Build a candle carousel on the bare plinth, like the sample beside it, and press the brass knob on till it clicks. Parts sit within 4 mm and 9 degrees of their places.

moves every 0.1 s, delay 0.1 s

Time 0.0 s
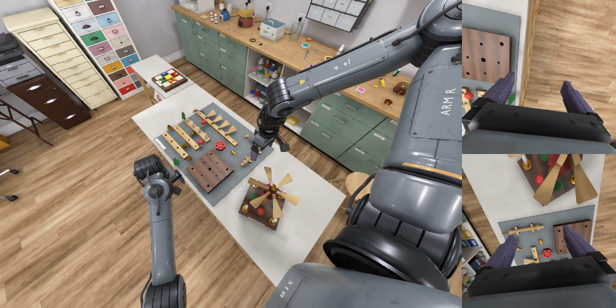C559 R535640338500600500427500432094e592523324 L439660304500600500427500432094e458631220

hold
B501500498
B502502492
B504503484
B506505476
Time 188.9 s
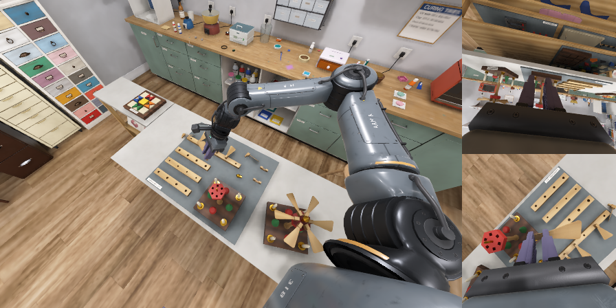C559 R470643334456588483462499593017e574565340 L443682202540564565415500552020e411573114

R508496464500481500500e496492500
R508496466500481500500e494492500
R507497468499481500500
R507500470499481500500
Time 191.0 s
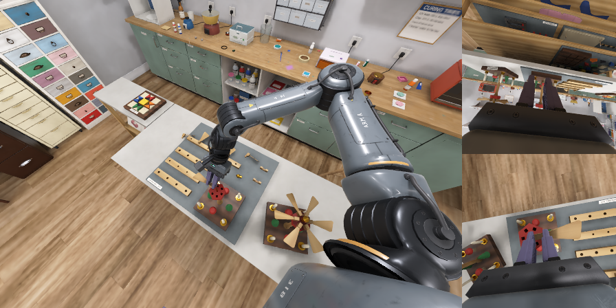C559 R480647303475589461416500554017e568564339 L444682202541564565416500554020e410573115

R500504500
R500504500
R500504500
R500504500
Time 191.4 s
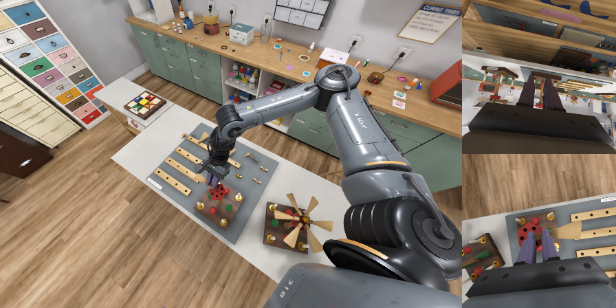C559 R480649303476590462416500554017e567565340 L444682202541564565416500554020e410573115

R500504500
R499504500
R500505500
R500505500
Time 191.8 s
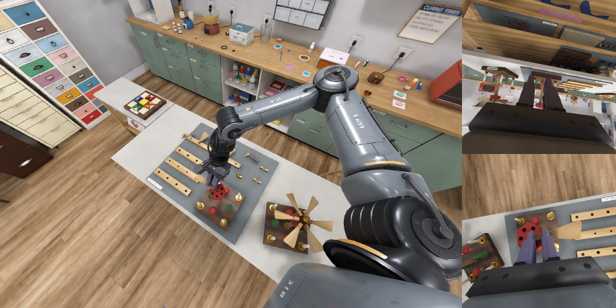C559 R480651303476590462416500554017e566565340 L444682202541564565416500554020e410573115

R500506500
R500505500
hold
R501502500500500499500
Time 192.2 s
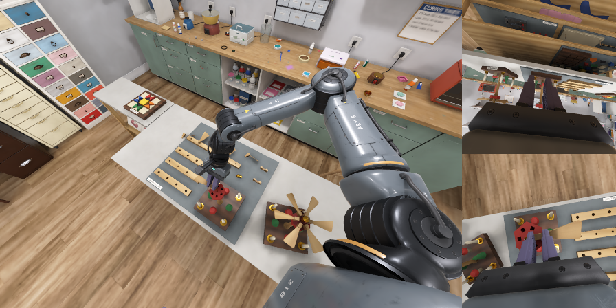C559 R479653303476589462416500554017e566567340 L444682202541564565416500554020e410573115

hold
hold
R500500500500500500500
hold
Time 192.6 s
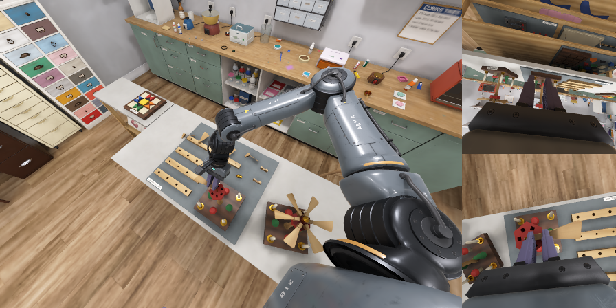C559 R479653303477589462416501554017e566567340 L444682202541564565416500554020e410573115

hold
hold
R500500500500500500510
R500500500500500500506
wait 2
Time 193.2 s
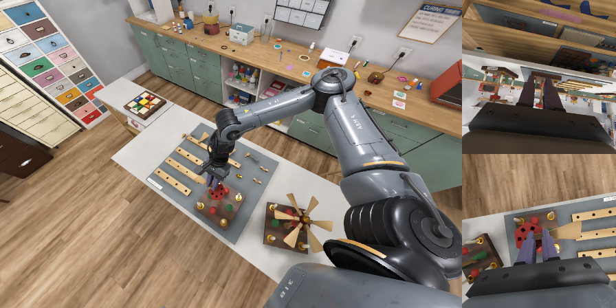C559 R479653303477589462416501554017e566567340 L444682202541564565416500554020e410573115

hold
hold
R501498500
R502491503
